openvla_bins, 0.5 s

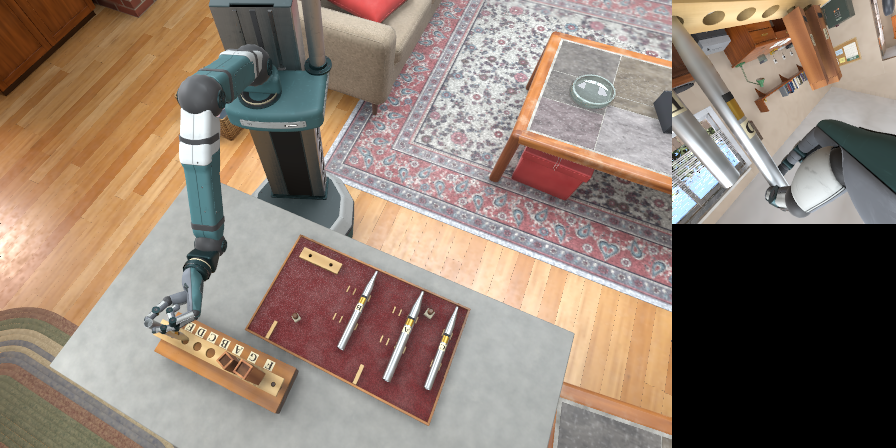R -389 214 869, -71 39 -59, 68 61 -40, 6, tips 14 31 124, 16 61 125, 7 44 66. Base. Camera 1154, -5 -45 -89

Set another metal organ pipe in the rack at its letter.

129 138 149 159 154 105 0 128 128 128 128 127 128 127 128 129 128 128 128
